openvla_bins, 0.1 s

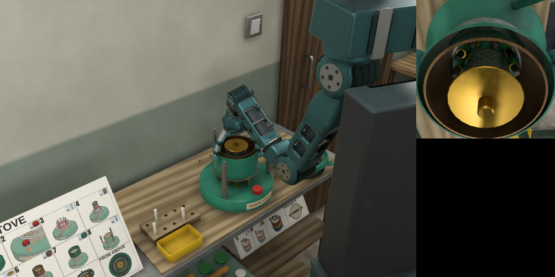R 96 35 1460, 3 84 54, 9 54 -84, 148, tips 0 -84 152, 73 42 151, -73 42 151. Base. Camera 1008, -3 -84 -54

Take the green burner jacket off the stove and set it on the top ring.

128 129 128 128 128 128 240 128 128 128 123 126 130 128 128 128 128 128 128
